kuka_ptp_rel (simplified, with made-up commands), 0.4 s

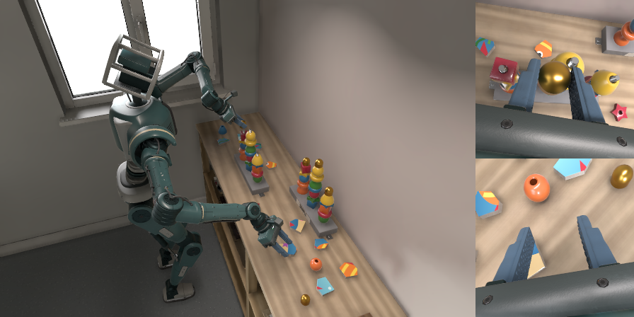R joints 72 93 -95 98 -138 42 72, 443 -619 118, 55 -42 -72, -61 -79 -1, 49. L joints 112 13 -99 111 -116 81 96, 472 -35 304, 69 -9 -72, -12 -99 0, 32. Torso joints 414. Base. Camera 59 -1300 1166, 22 75 -63, 95 -31 -3

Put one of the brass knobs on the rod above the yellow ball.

R: PTP_REL {A1 -3.54, A2 -6.03, A3 -0.39, A4 -20.46, A5 7.48, A6 -7.93, A7 -4.63}
L: PTP_REL {A1 0.98, A2 -3.35, A3 1.90, A4 -1.69, A5 1.90, A6 1.94, A7 0.62}
L: GRIP(0.2)
